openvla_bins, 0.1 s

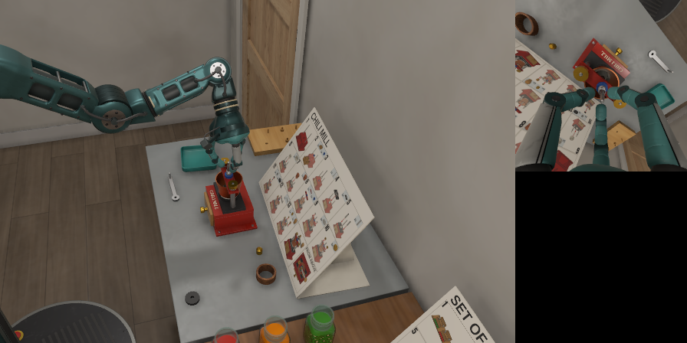R -73 -22 1267, -3 75 66, -44 -61 66, 23, tips 0 -20 152, 18 10 152, -17 10 152. Base. Camera 1025, 3 -74 -67

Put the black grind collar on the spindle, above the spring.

128 124 124 128 128 128 41 128 128 128 128 128 128 128 128 128 128 128 128
